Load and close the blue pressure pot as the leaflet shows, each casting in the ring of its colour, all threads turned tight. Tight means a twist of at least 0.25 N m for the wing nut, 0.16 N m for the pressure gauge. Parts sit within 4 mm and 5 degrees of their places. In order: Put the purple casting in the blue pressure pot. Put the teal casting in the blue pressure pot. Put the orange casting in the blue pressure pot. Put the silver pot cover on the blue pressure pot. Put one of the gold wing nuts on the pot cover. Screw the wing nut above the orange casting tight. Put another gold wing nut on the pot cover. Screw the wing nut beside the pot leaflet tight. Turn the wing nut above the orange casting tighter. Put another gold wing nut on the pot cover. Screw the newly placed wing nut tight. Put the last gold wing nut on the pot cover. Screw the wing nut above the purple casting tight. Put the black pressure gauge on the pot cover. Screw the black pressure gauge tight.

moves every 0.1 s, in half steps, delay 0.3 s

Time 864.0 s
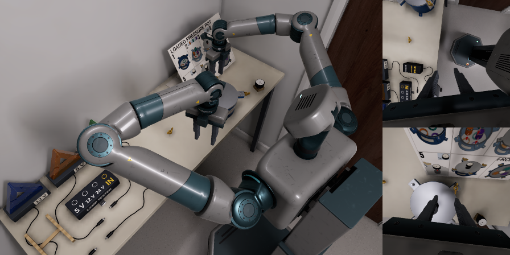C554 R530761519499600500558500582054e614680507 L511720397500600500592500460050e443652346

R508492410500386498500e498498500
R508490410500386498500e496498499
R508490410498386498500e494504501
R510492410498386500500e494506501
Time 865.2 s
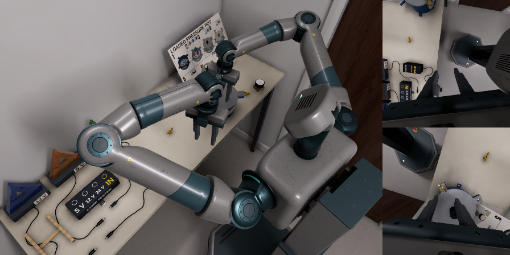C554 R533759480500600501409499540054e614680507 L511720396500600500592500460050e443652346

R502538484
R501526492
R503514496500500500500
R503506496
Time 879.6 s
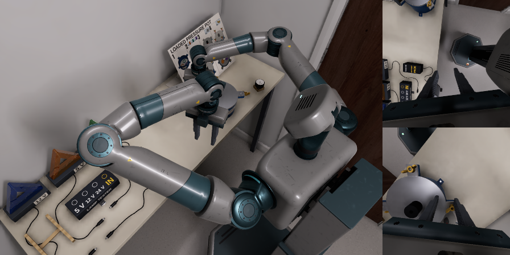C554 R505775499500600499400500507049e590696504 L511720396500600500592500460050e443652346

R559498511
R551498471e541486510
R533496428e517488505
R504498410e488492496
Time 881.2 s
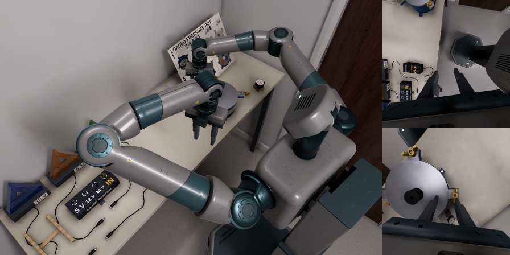C554 R510775508500600499400500507051e595697506 L511720397500600500592500460050e443653346

R475498423
R456498455
R445498488
R454498525
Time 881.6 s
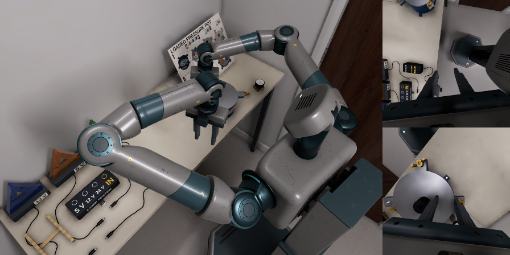C554 R513775498500600500400500508050e597696506 L511720397500600500592500460050e443652346

R471498568
R499498587e502504500
R529498577
R548498544
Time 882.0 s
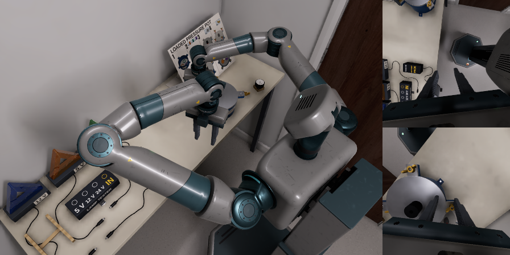C554 R505775499500600499400500507049e590697504 L511720396500600500592500460050e443653346

R559498509
R549498471
R533498428
R503498411
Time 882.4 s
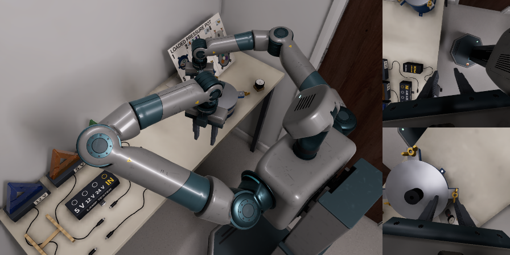C554 R510775508500600500400500507051e595696506 L511720397500600500592500460050e443653346

R477498424
R457498453
R446498486
R453498517
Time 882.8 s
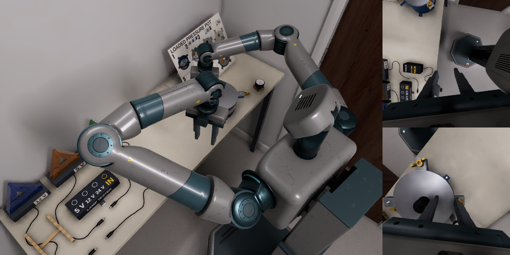C554 R513775498500600501400499508050e597695506 L511720397500600500592500460050e443653346

R469498544
R480498552
R478502535
R479502517
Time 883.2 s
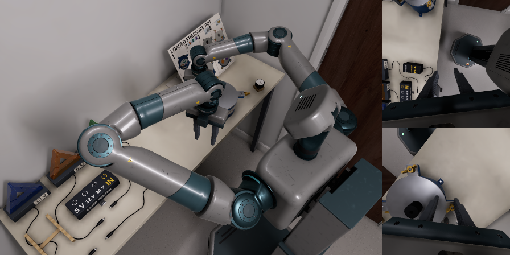C554 R505775498500600500400500508049e590696504 L511720396500600500592500460050e443653346

R486504502
hold
R498498498
hold
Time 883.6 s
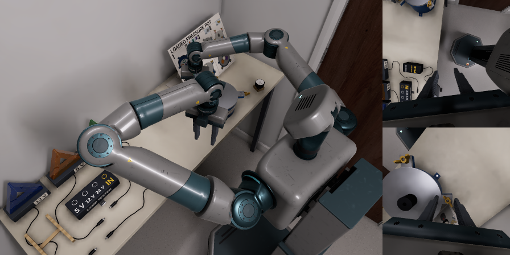C554 R502775503500600500400500508050e587697503 L511720397500600500592500460050e443653346

hold
hold
R502498498500500500460
R502498498500500500460
R502498498500500500460
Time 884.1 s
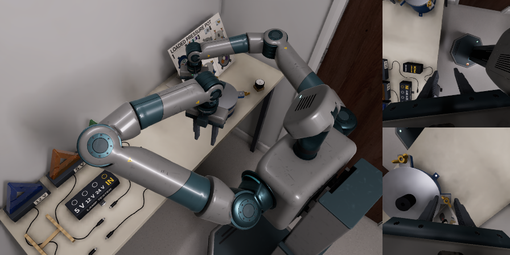C554 R502775503500600500400500508050e587697503 L511720396500600500592500460050e443653346

hold
hold
hold
R502498498500520500500
R502498498500558500500
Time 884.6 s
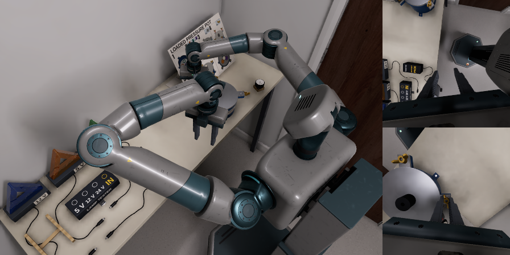C554 R502775503500600500400500508016e587697503 L511720396500600500592500460050e443653346

R502498498500592500500e494492497
R502498498500614500500
R502498498500618500500
R502498498500614500500
R502498498500608500500
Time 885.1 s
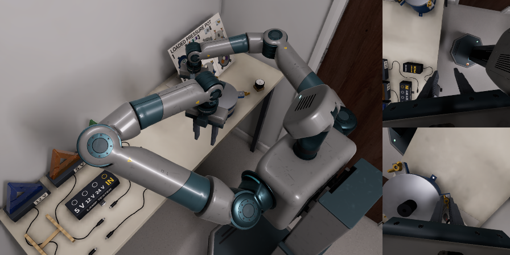C554 R502775503500600500407500538016e586696503 L511720396500600500592500460050e443652346

R502498498500604500500
R502498498500588500500
R502498498500558500500
R502498500500532500500
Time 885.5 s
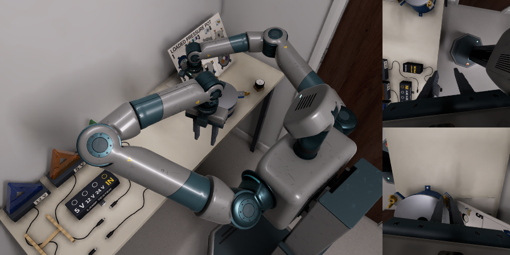C554 R502775503500600500445500584016e586695503 L511720396500600500592500460050e443652346

hold
hold
hold
hold
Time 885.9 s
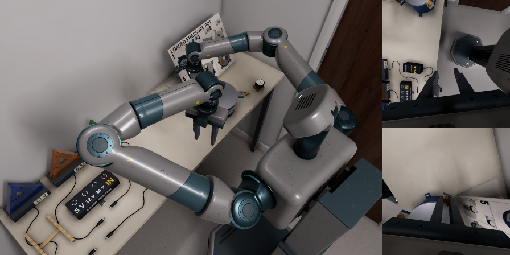C554 R502775503500600500471500596017e586695503 L511720396500600500592500460050e443652346

hold
R502498498500506500537
hold
hold
R502498498
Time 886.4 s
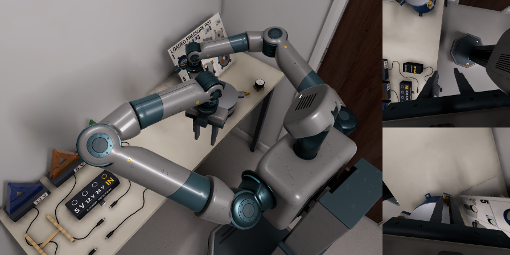C554 R502775503500600500473500596017e586695503 L511720396500600500592500460050e443652346

R502494498
R502476498e497482495
R504454501e501474496
R514438504500502500500e510464498
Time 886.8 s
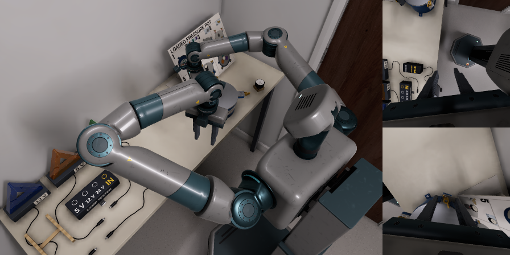C554 R502775503500600500475500597054e586695503 L511720396500600500592500460050e443652346

R529434508500506500500
R557440521500512500500
R586450533500518500500
R613462544500524500500
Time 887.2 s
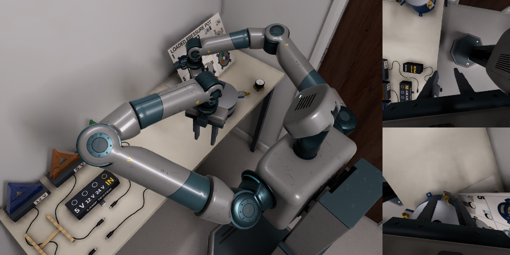C554 R503768503500600500476500597054e588689502 L511720396500600500592500460050e443652346

R626474550500528500500
R634484551500530500500
R636492547500530500500
R639498545498528500500e625502513
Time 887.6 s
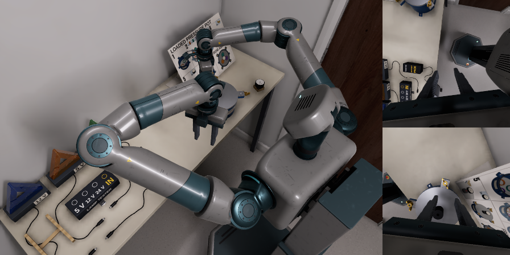C554 R518761509500600500487500599054e603685506 L511720396500600500592500460050e443653346

R639502542498528498500e622502507
R640506540498528498500
R638510535500530498500
R633518530500528500500
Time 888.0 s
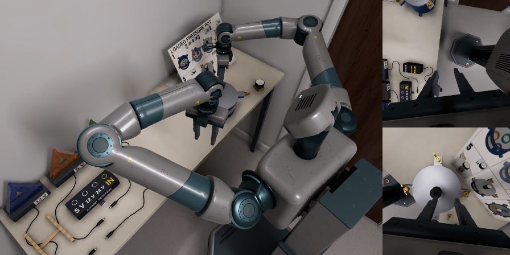C554 R539760517499600500503500600054e624685509 L511720397500600500592500460050e443652346

R624530525500528500500
R606554518500526500500
R585578515500526498500
R559592509500522498500e541538496
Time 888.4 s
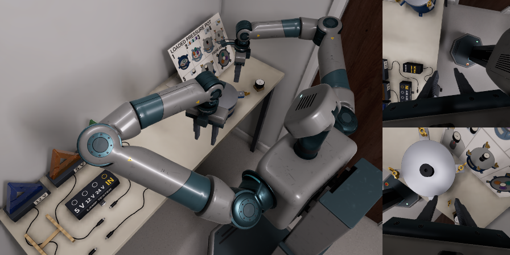C554 R560763523499600500518500598054e645688508 L511720397500600500592500460050e443652346

R538596506500520498500
R520586501
R510574498
R505554497
